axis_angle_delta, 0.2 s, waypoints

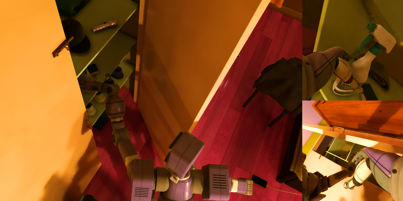R 253 -72 741, -26 81 52, 96 15 25, 73, tips 15 2 124, 21 91 125, 4 91 125, -12 91 121. L 722 574 924, 78 43 -46, 47 -88 -4, 96, tips 15 10 124, 21 -104 125, 4 -104 125, -13 -105 122. Camera -201 250 2366, 48 -6 -87, 4 -100 9

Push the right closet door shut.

right gripper: 7.3; thumb: 0.0 0.0 0.0; index: 0.1 0.0 0.0; middle: 0.0 0.0 0.0; ring: 0.0 0.0 0.0
left position: -2.3 -2.1 3.3; rotation: 0.60 -0.59 0.55 3.6; thumb: 0.0 0.0 0.0; index: 0.0 0.0 0.0; middle: 0.0 0.0 0.0; ring: 0.0 0.0 0.0
